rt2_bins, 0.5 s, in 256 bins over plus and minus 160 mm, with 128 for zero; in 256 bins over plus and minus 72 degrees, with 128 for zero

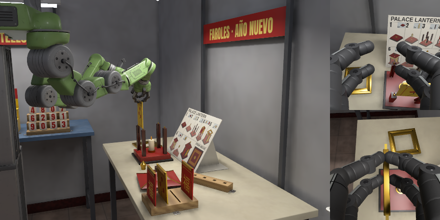R 539 361 351, 2 70 -71, 100 -3 0, 0, tips 18 -6 146, 18 7 145, -18 12 146, -18 -9 147. L 546 451 434, 87 0 -50, 0 -100 0, 29, tips 18 22 147, 18 -22 147, -18 -23 147, -18 23 146. Base. Camera 76 -1325 576, 34 93 -17, 94 -35 -2

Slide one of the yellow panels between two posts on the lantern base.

0 128 128 126 128 128 128 255 128 128 128 128 128 128 128 128 128 128 128 128 128 128 128 128 128 128 197 128 128 128 128 128 128 128 128 128 128 128 128 128 128 128
